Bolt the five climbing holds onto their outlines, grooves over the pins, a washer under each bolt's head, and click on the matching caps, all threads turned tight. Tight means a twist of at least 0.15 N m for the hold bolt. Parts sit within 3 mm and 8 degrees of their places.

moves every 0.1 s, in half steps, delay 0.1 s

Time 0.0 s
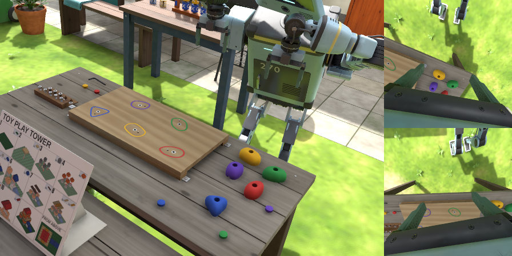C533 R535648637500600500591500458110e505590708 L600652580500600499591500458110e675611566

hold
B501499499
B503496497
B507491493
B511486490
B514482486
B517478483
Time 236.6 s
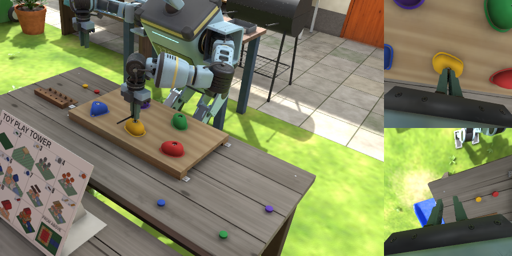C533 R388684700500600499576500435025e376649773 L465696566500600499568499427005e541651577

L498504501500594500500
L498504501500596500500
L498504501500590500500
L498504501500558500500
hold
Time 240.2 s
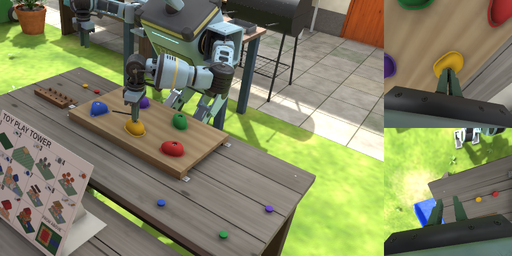C533 R388684700500600499576500435025e376649773 L465697566500600499477499403005e541652577

hold
hold
hold
L507498497
L541494490
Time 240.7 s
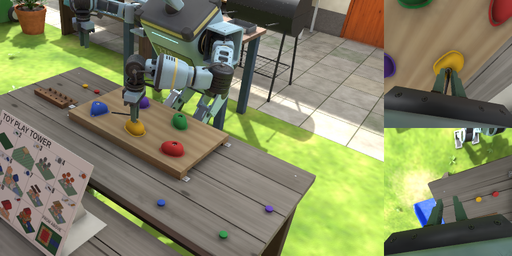C533 R388684700500600499576500435025e376649773 L465698566500600499477499403015e541652577

L566490476
L528496444e517492500
L462502425500500500485e445490502
L407504455e400494509
L387504508e388498516
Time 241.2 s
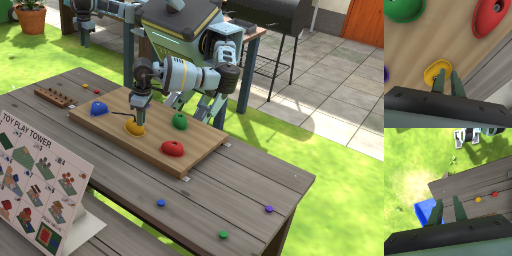C533 R388684700500600500576500435025e376649773 L467697554500600499478499403002e538651578

L409502559e420500514
L451500590e471502507
L508498602500492500500e524504495
L552498600501482502500e566504487
L594502564501476502500e599504485
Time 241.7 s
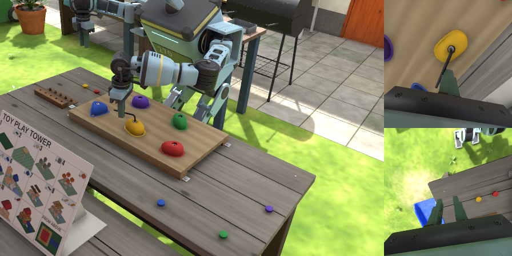C533 R388684700500600499576500435025e376649773 L455697573500600499481499402000e534651578

L617500519502476499500
L608500458502476499500
L576500408502476499500
L517502384502476499500
L460502387500476500500e439494498
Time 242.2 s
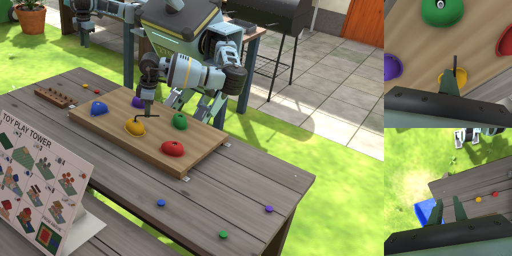C533 R388684700500600499576500435025e376649773 L478697566500600499503499400000e553652577

L408502429499476498500e389490502
L382500477497476499500e373492511
L389500541498476501500e398496514
L417498590498476501500e440498512
L475500613498478501500e494502500
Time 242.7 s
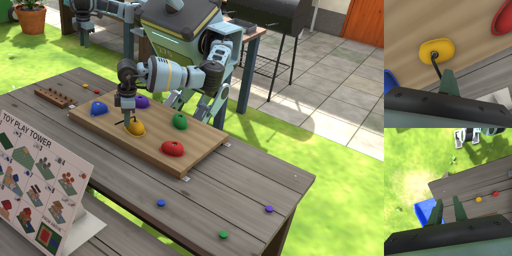C533 R388684700500600500576500435025e376649773 L455697560500600500526500403000e528651579

L531500612500478500500e546506491
L584500577500476500500e587506486
L616500532502476499500e612504489
L613500471503476501500
L587500419503476501500
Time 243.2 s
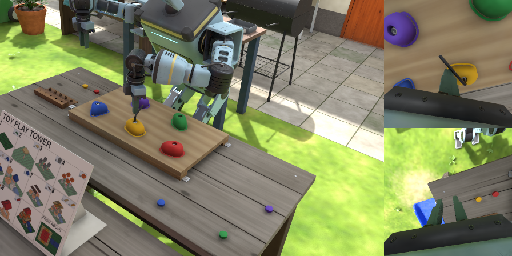C533 R388684700500600499576500435025e376649773 L467697579500600498544498410000e544652577

L532502389502476499500
L476502383499476498500
L420502415499478498500e399490501
L384500461500478500500
L385498525498476501500
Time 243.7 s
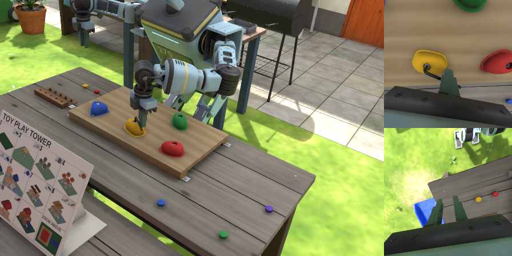C533 R388684700500600500576500435025e376649773 L471698554500600500562500422000e544652577

L408500579498476501500
L460500608498478501500e486500503
L515500616498478501500
L571498588500476500500
L611498547502476499500
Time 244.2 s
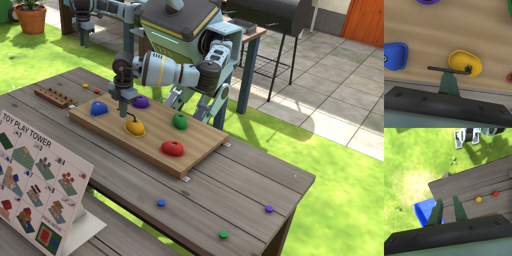C533 R388684700500600500576500435025e376649773 L456698576500600499579499438000e536652578

L616500485502476499500
L598502432502476499500e597498501
L547502396502476499500
L490500381500476500500
L433502406500478500500
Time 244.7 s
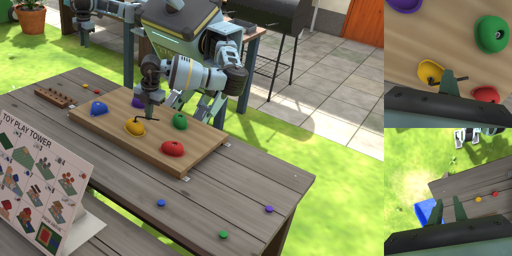C533 R388684700500600499576500435025e376649773 L478697563500600500591500458000e551653577

L393502445500478500500
L383500509497476499500e380492512
L397500566497476499500e411492515
L444498605498476501500e472498506
L503498619499476503500
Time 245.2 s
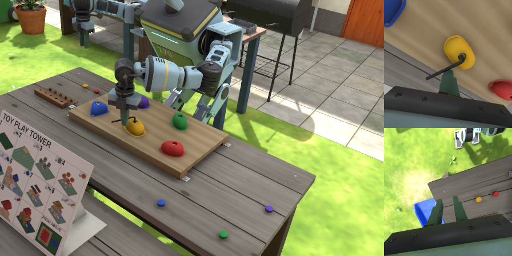C533 R388684700500600500576500435025e376649773 L453698563501600499598499478000e528652579

L565500595500476500500
L606500557502478499500
L617500497502476499500
L603502440502476499500e605498500
L558502400502476499500
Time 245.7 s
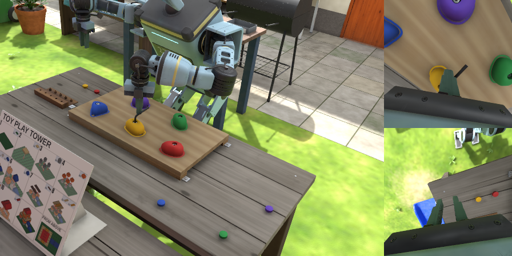C533 R388684700500600499576500435025e376649773 L473698576500600499600500501000e552653577

L501500382500476500500
L442502400500478500500
L396502437500478500500
L382502499498476501500e378492511
L391500555497476499500e406492517
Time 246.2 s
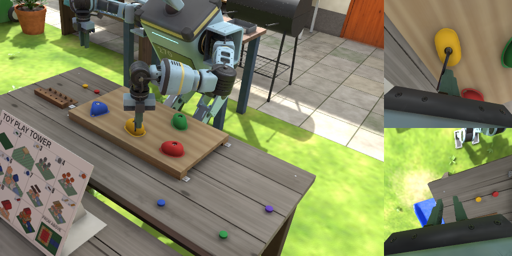C533 R388684700500600500576500435025e376649773 L467698554500600500598500520000e540653577

L437498597498476501500e462498508
L493500621500476500500
L556500600500476500500
L601500566500478500500
L617500508500476500500
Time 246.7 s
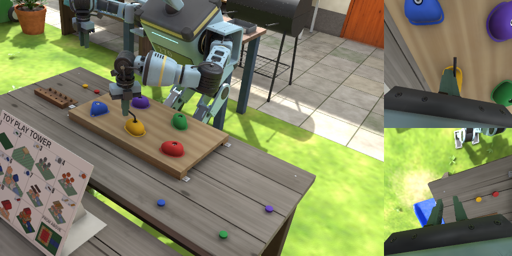C533 R388684700500600499576500435025e376649773 L460698578500600499590500543000e540654577

L610500451502476499500e609498498
L574502415502476499500
L531500409502478499500
L497500426500484500500
L484500448
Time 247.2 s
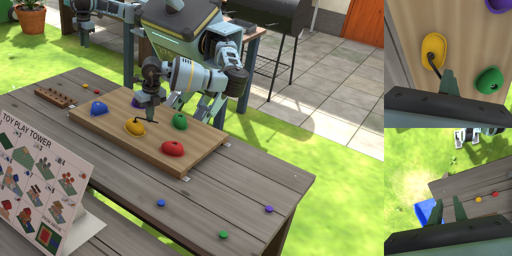C533 R388684700500600499576500435025e376649773 L479698562500600500579500561000e553654577

L487500471
hold
L499500498500500500500
hold
hold
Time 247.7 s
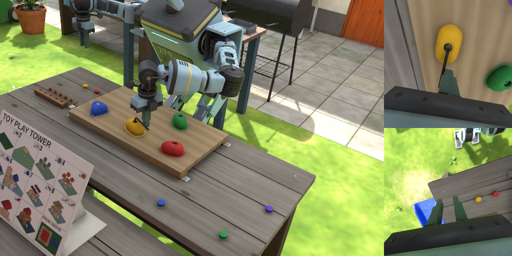C533 R388684700500600499576500435025e376649773 L477698557500600500578500563000e551654577

hold
hold
hold
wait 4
L496480517500500500524
L492462533
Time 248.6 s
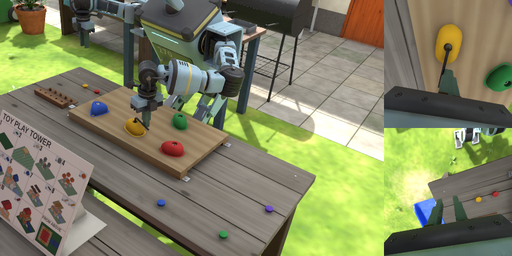C533 R388684700500600499576500435025e376649773 L477698558500600500578500563000e551653577

L471466537503500501500
L451486530506500504500e461490500
L449506522507500506500
L460516513506500504500
L479528506503500503500
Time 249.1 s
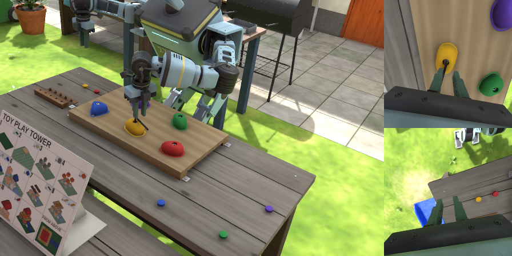C533 R388684700500600499576500435025e376649773 L467694565497600503578500563024e543652577

L493532503
L500524500
L502508499500500500476
hold
hold
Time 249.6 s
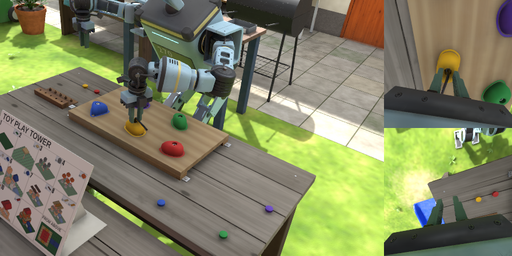C533 R388684700500600499576500435025e376649773 L466699566497600504578500563023e543654577

hold
L500500500
hold
L500500500500506500500
L500500500495542498500
L498500501492580497500
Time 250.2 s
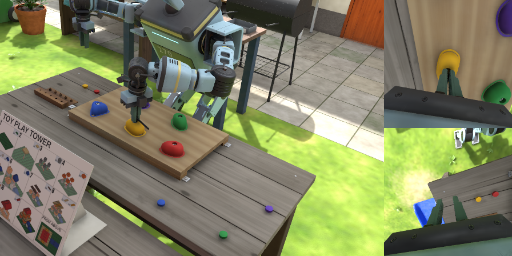C533 R388684700500600499576500435025e376649773 L466699566497600504581500559005e542654577

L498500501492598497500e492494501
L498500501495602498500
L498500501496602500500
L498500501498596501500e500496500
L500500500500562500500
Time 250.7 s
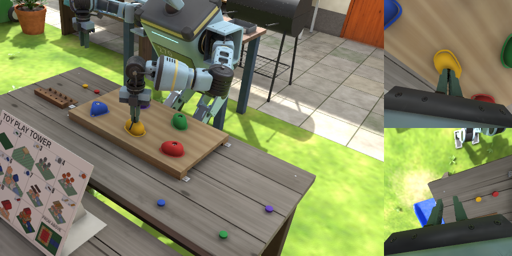C533 R388684700500600499576500435025e376649773 L465699566501600499598499482005e541654577

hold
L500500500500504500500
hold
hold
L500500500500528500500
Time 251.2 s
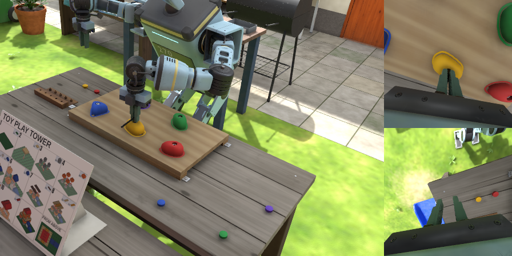C533 R388684700500600499576500435025e376649773 L465699566500600499590499456005e541653577

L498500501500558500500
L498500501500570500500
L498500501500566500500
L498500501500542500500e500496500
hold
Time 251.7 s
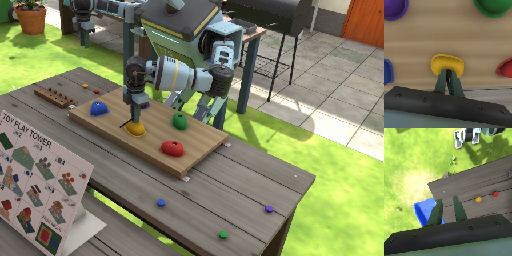C533 R388684700500600499576500435025e376649773 L465699566501600499558499419009e541654577

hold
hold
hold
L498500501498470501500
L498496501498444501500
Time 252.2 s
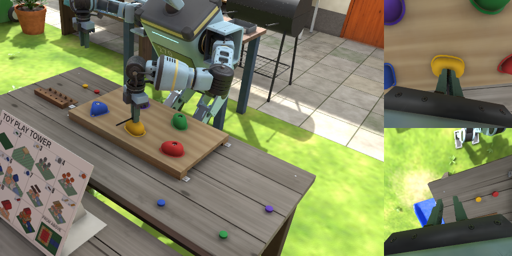C533 R388684700500600499576500435025e376649773 L465699566500600500558499418007e541653577

L498478501500458500500
L493456503500484500500
L464456525500494500500e467474504
L430468547500494500500e431476510
L402484564500494500500e410486518
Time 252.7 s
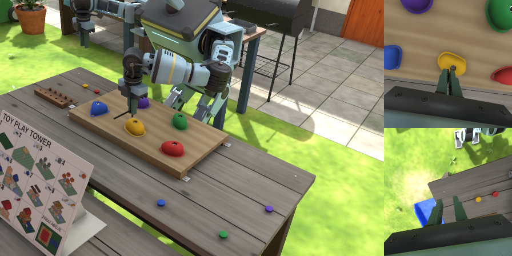C533 R388684700500600500576500435025e376649773 L460691570500600499577500436005e538650578

L395496571500494500500e401492526
L395500571
L398500568498496501500
L412500560498494501500
L429500549
